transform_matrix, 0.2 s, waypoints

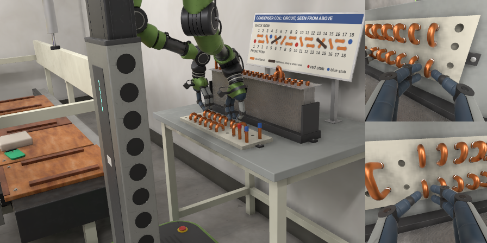R 344 -33 57, 0 17 -98, -1 98 17, 17, tips 0 -18 145, 12 17 147, -12 17 147. L 341 185 53, 0 -42 -91, -1 91 -42, 18, tips 0 18 146, 12 -17 146, -12 -16 146. Base. Camera -520 -1291 522, 43 86 -29, 88 -46 -7
right matrix: -1.000 -0.010 -0.005 0.344 -0.011 0.985 0.173 -0.033 0.003 0.173 -0.985 0.057; gripper: 0.017; thumb: 0.000 -0.018 0.145; index: 0.012 0.017 0.147; middle: -0.012 0.017 0.147
left matrix: -1.000 -0.010 0.002 0.341 -0.010 0.906 -0.424 0.185 0.002 -0.424 -0.906 0.053; gripper: 0.018; thumb: 0.000 0.018 0.146; index: 0.012 -0.017 0.146; middle: -0.012 -0.016 0.146
base: 0.000 0.000 0.000

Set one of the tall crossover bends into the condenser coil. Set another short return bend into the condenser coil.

right matrix: -1.000 -0.010 -0.004 0.344 -0.011 0.985 0.175 -0.032 0.002 0.175 -0.985 0.046; gripper: 0.018
left matrix: -1.000 -0.011 0.005 0.341 -0.012 0.907 -0.421 0.184 0.000 -0.421 -0.907 0.046; middle: -0.012 -0.017 0.146
